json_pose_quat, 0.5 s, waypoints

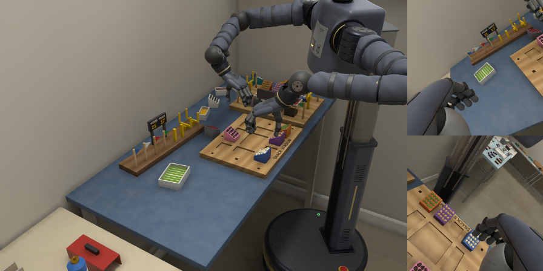R 416 -50 247, 1 -1 -100, -89 45 -1, 68, tips 15 5 124, 21 88 125, 4 88 125, -13 89 121, -27 90 109. L 381 329 323, 0 0 -100, -87 50 0, 62, tips 15 -9 124, 21 -85 125, 5 -85 125, -12 -85 122, -28 -88 109. Base. Camera 622 1395 976, -3 -85 -53, -100 6 -3
{"right": {"position": [0.416, -0.050, 0.247], "rotation": [0.000, -0.525, 0.851, -0.005], "gripper": 0.068, "thumb": [0.015, 0.005, 0.124], "index": [0.021, 0.088, 0.125], "middle": [0.004, 0.088, 0.125], "ring": [-0.013, 0.089, 0.121], "little": [-0.027, 0.090, 0.109]}, "left": {"position": [0.381, 0.329, 0.323], "rotation": [0.001, -0.500, 0.866, -0.001], "gripper": 0.062, "thumb": [0.015, -0.009, 0.124], "index": [0.021, -0.085, 0.125], "middle": [0.005, -0.085, 0.125], "ring": [-0.012, -0.085, 0.122], "little": [-0.028, -0.088, 0.109]}, "base": [0.000, 0.000, 0.000]}

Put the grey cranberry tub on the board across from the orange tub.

{"right": {"position": [0.451, -0.094, 0.220], "rotation": [-0.003, -0.235, 0.972, -0.001], "middle": [0.004, 0.089, 0.125], "little": [-0.027, 0.091, 0.109]}, "left": {"position": [0.381, 0.330, 0.323], "little": [-0.027, -0.087, 0.109]}}
